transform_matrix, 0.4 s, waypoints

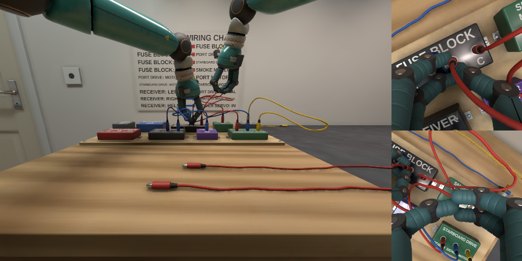R 696 -95 157, 40 14 -91, 55 -82 12, 0, tips 0 -6 129, 12 3 130, -12 4 130. L 687 11 59, 32 -16 -94, -48 -88 -1, 0, tips 0 4 144, 12 -14 148, -12 -1 143. Base. Head 0 13. Camera 190 0 125, 98 0 -22, 0 -100 0
right matrix: 0.731 0.554 0.398 0.696 0.551 -0.824 0.135 -0.095 0.403 0.120 -0.907 0.157; gripper: 0.000; thumb: 0.000 -0.006 0.129; index: 0.012 0.003 0.130; middle: -0.012 0.004 0.130
left matrix: 0.821 -0.476 0.316 0.687 -0.450 -0.879 -0.156 0.011 0.352 -0.014 -0.936 0.059; gripper: 0.000; thumb: 0.000 0.004 0.144; index: 0.012 -0.014 0.148; middle: -0.012 -0.001 0.143
base: 0.000 0.000 0.000
head: 0.000 0.219

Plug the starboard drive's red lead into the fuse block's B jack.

right matrix: 0.732 0.553 0.397 0.697 0.549 -0.825 0.137 -0.095 0.403 0.118 -0.908 0.156; thumb: 0.000 -0.002 0.126; index: 0.012 0.001 0.129; middle: -0.012 0.001 0.129
left matrix: 0.825 -0.478 0.302 0.688 -0.453 -0.878 -0.154 0.011 0.339 -0.010 -0.941 0.051; thumb: 0.000 -0.017 0.131; index: 0.012 0.011 0.137; middle: -0.012 0.010 0.137
